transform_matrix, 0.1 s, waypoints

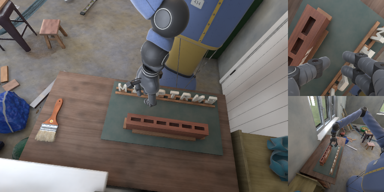R 726 -67 158, 1 -1 -100, -64 -77 0, 22, tips 0 -23 176, 15 21 178, -15 21 178. Base. Camera 1011 18 736, -44 -14 -89, -45 89 8
matrix: 0.770 -0.638 0.013 0.726 -0.638 -0.770 -0.011 -0.067 0.017 0.000 -1.000 0.158; gripper: 0.022; thumb: 0.000 -0.023 0.176; index: 0.015 0.021 0.178; middle: -0.015 0.021 0.178
base: 0.000 0.000 0.000

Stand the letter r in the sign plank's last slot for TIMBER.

matrix: 0.667 -0.745 0.007 0.686 -0.745 -0.667 -0.004 -0.020 0.008 -0.002 -1.000 0.152
base: 0.001 0.000 0.000
